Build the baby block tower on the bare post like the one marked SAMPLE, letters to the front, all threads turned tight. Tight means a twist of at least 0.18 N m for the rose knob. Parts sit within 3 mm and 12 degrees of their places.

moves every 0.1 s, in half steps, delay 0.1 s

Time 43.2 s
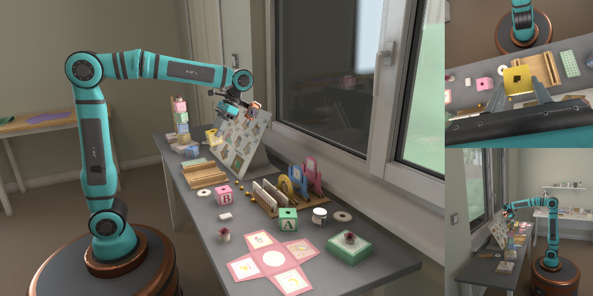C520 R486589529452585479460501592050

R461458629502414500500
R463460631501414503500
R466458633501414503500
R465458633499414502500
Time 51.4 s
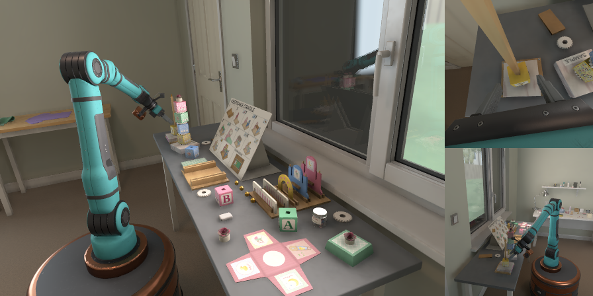C520 R413607668555579528544501410072

R518372520497580508500
R534382518498584508500
R553398505499584508500
R572416492500584508500
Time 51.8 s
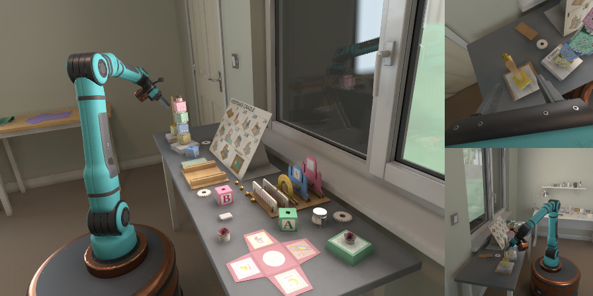C520 R415587672558582502504500400072

R585440477503584507500
R592468467504584507500
R591494461504586505500
R588514459503584506500
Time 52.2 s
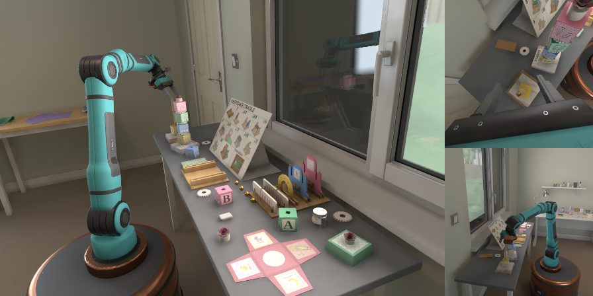C520 R427576670548585478458500409072

R584530458502584504500
R579542457503584502500
R574552459502584501500
R567558460500584500500
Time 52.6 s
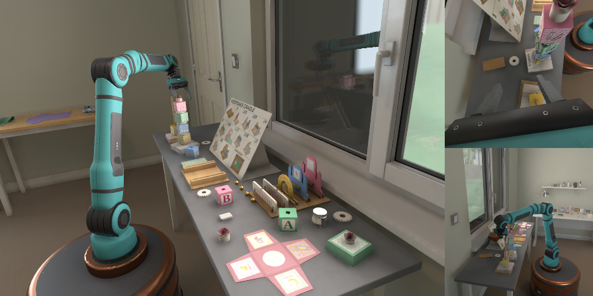C520 R441580663530587460420500440072

R561566465498584500500
R558570465498584498500
R556574468498584498500
R553574468496584499500
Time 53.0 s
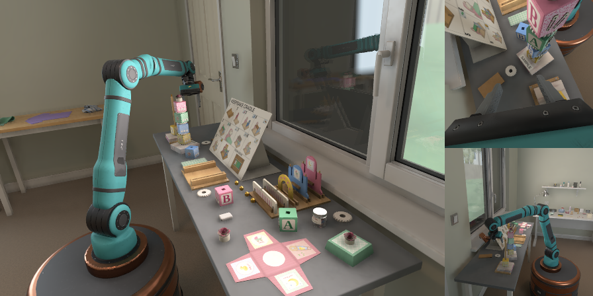C520 R452591658508587451401500484072

R551576470494584502500
R550578469492582501500
R547580470490582503500
R544580469488582507500
